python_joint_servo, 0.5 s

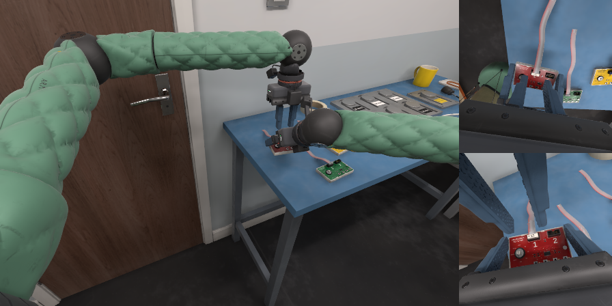R joints 93 32 -99 118 -136 57 -111, 755 82 925, 61 42 -67, 56 -83 0, 99. L joints 99 37 -94 102 102 -89 99, 761 90 980, -7 -5 -100, 56 -83 0, 28. Torso joints 569. Camera 145 32 1340, 73 28 -62, 36 -93 0
right.servo_j([1.627, 0.556, -1.727, 2.067, -2.367, 0.999, -1.943])
right.gripper.move(0.099)
left.servo_j([1.733, 0.644, -1.637, 1.784, 1.781, -1.552, 1.732])
left.gripper.move(0.028)
torso.move(0.569)

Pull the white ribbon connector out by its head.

right.servo_j([1.655, 0.558, -1.712, 2.069, -2.323, 1.009, -1.959])
right.gripper.move(0.089)
left.servo_j([1.729, 0.645, -1.638, 1.790, 1.777, -1.548, 1.737])
